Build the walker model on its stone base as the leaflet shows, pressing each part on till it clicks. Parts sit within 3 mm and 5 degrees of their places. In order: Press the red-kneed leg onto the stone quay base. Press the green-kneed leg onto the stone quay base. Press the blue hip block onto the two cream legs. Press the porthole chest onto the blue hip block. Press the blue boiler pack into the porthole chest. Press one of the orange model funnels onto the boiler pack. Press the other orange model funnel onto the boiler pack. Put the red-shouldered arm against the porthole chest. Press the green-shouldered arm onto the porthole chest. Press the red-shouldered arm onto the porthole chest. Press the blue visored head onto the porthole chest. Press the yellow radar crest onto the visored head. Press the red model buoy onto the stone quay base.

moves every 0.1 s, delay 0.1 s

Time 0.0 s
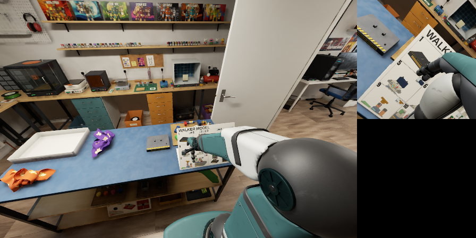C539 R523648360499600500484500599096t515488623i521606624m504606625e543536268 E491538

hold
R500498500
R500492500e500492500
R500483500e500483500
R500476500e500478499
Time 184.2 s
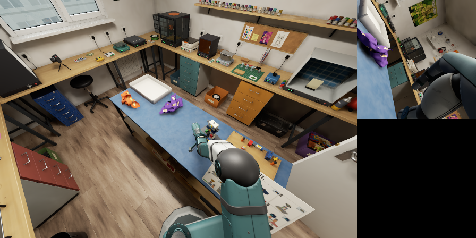C553 R538679372521578559468448579037t516511626i515581627m506544574e541580273 E577552

R543454502492508503500
R548459501491509503500
R552464500492510504500
R555469499492511504500
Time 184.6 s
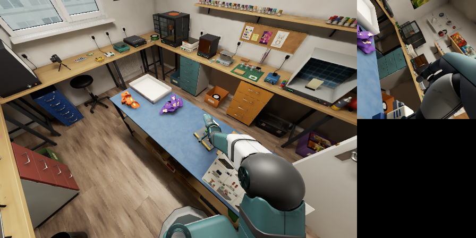C553 R556661372523585547481456588052t515501625i515592625m506544574e548564264 E577552

R558474498492511504500
R560478496492511504500
R561482494492512505500
R562486492492512505500
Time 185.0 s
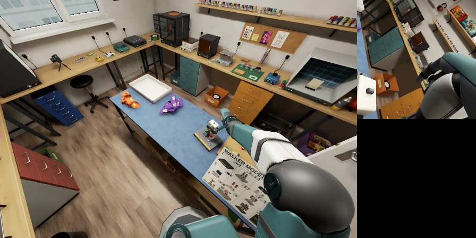C553 R580651371524591534498466594052t515501625i515592625m506544574e556559258 E577552

R563490490492512505500
R563494488493512505500
R562498485493512505500
R562501483493512505500
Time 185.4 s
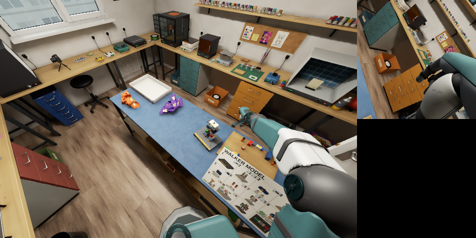C553 R605648366521596519517477596052t515501625i515592625m506544574e565559256 E577552

R561504481494512505500
R560509480494512505500
R559512478494512505500
R557516476494512506500
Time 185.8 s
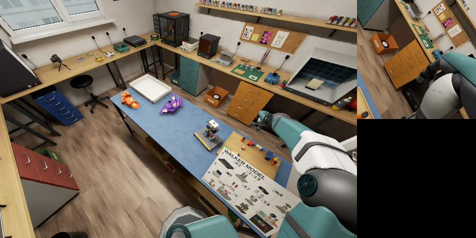C553 R629651358516599507534488593052t515501625i515592625m506544574e575564256 E577552

R555520474495512506500
R553525473495511505500
R550529473496510505500
R547534474496510505500
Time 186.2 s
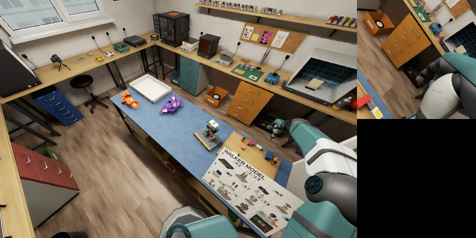C553 R651660348508600497550499587052t515501625i515592625m506544574e586573256 E577552

R542539475497509504500
R537545476497508503500
R530547480498506503500
R522548485499505501500
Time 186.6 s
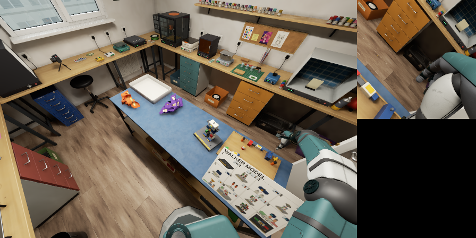C553 R667677338500600491560507579052t515501625i515592625m506544574e596586256 E577552

R514545490
R507539494
R503527497
R501513498
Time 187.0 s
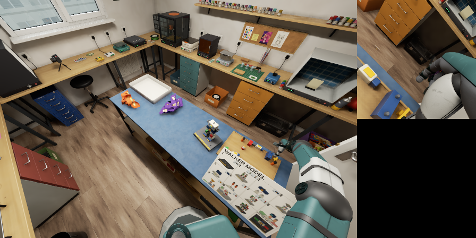C553 R672695334500600490563508577052t515501625i515592625m506544574e602600257 E577552

R500503499
hold
hold
hold
R500510499
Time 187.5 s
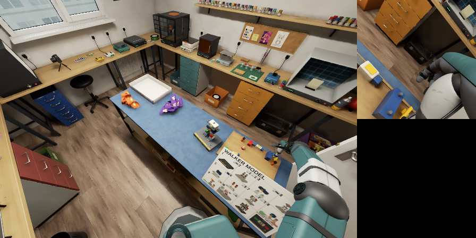C553 R672697334500600491563507577052t515501625i515592625m506544574e602602257 E577552

R500521499500501500500
R500528499
R500528498
R499524498
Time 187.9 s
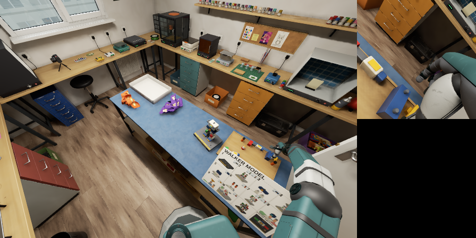C553 R672704334499600491563507577052t515501625i515592625m506544574e603607258 E577552

R500518499
R500510500
hold
hold
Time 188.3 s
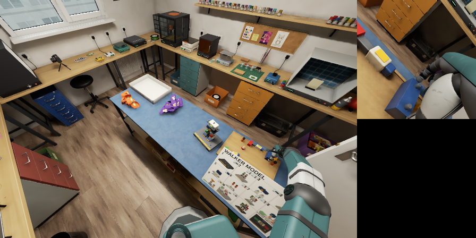C553 R672711333500600491563507577052t515501625i515592625m506544574e603614258 E577552

R500500499500500500500
Rt500504500i500494500
R500500500
Rt500504500i500494500
Rt500504500i500494500
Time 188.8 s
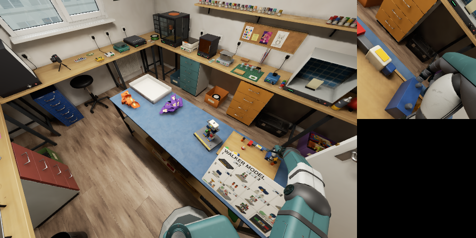C553 R672712333500600491563507577047t515504625i515588625m506544574e603614258 E577552

Rt500504500i500495500
Ri500495500
Rt500503500i500499500
Rt500503500i500501500
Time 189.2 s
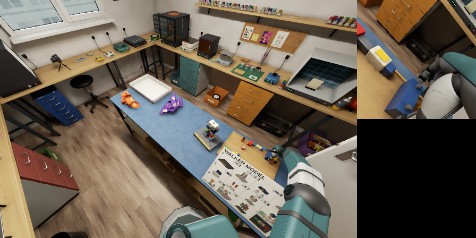C553 R672712333500600491563507577040t515508625i515582625m506544574e603614258 E577552

Rt501500500i500498500
Rm500500499
Rm500500498
Rt499501500
hold
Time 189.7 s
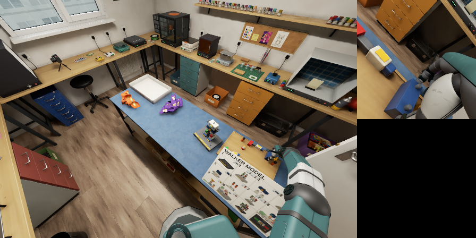C553 R672712333500600491563507577040t516508625i515581625m506544573e603614258 E577552

hold
R500498500
R499496501
R496497503500499500500
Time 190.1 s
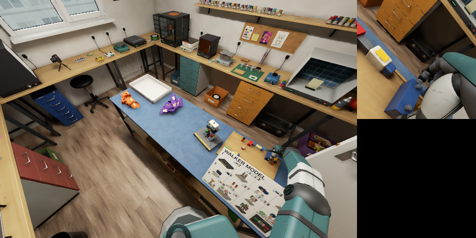C553 R672711333500600491563507577040t515508625i515581625m506544572e603614258 E577552

R494499505
R495502504500499500500
R497503503500499500500
R498502502498495497500
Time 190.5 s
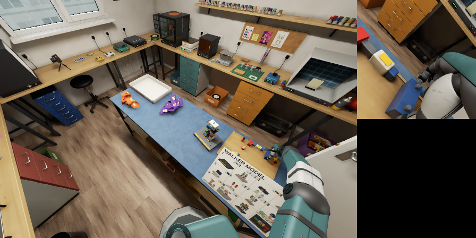C553 R670711335500600491562507578040t515508625i515581625m506544572e602613259 E577552

R498501501496490495500t501501500
R497501501495485492500
R497500501494482490500
R497500501494480488500
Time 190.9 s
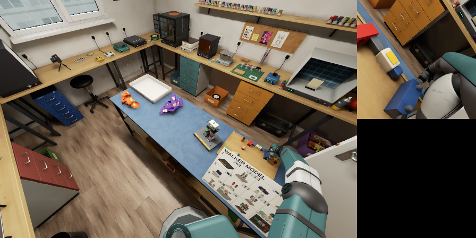C553 R670712335508599487552507585040t515508625i515581625m506544572e602613259 E577552

R497500501494480487500
R496501500495480486500
R496501500496480485500
R496501499497481483500
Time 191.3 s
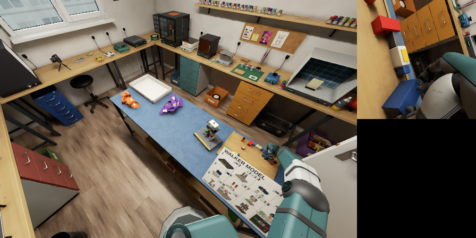C553 R669712335530594484527507596040t515508625i515581625m506544572e600610260 E577552

R496502499498482483500t499502500
R496501499499485484500
R497502499499487485500
R498502498500490487500
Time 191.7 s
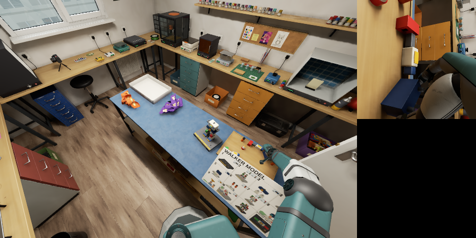C553 R668712336555583492504507600040t515508624i515581625m506544572e599605261 E577552

R498501498500492489500i500498500
hold
Rt500501500
R501500500500500500500
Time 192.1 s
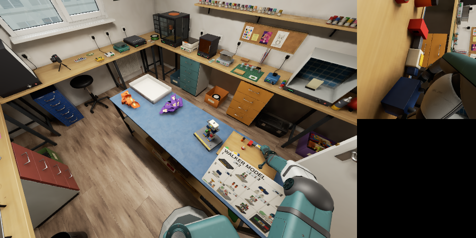C553 R668712335568574499493508599039t515508624i515581625m506544572e598604261 E577552

hold
R500500499500500499500
R499501499501497495500
R499501499501496492500
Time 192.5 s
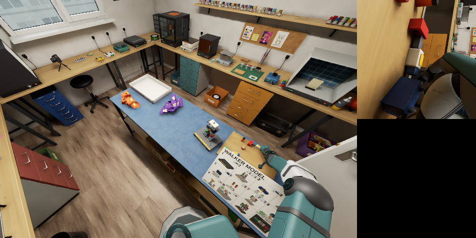C553 R668712335568573499493508599039t515508624i515581625m506544572e598605261 E577552

R499501499500497494500
hold
R500500500
R500500500500500500500
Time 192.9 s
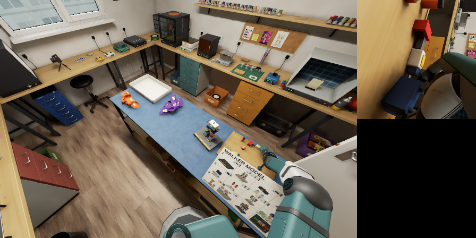C553 R668712335573568503489507599040t515508624i515581625m506544572e598605261 E577552

Rt500504500i500497500m500500499
Rt501506500i501496500m500500498
R500499500i501495500m500500497
R500497500t501506500i501495500m500500497
R500494500t500506500m500500497
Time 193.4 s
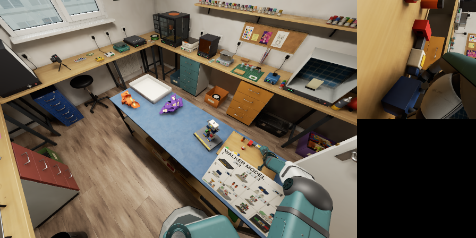C553 R668712335573568503489507599038t515509624i515580625m506544570e598605261 E577552

R500489500m500500497
R500487500
R500486500
R500486500
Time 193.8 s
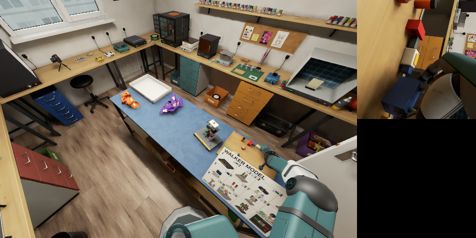C553 R668708335573568503489507599038t515509625i515581626m506544567e598602261 E577552

R500491499
hold
hold
hold
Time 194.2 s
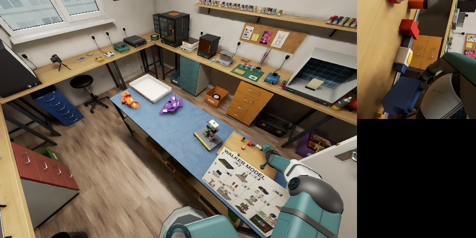C553 R668705335573568503489507599038t515509625i515581626m506544567e597598261 E577552

R497489503500499500500
R492479507500498500500
R483471514500497500500
R474470520500495501500
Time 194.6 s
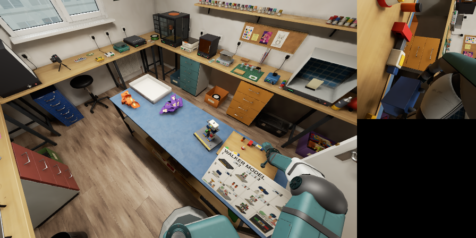C553 R666699337573568504488508599038t515509625i515581626m506544567e596595260 E577552

R467470525500494501500
R462471527500493501500
R459473528500493501500
R457475528500493501500
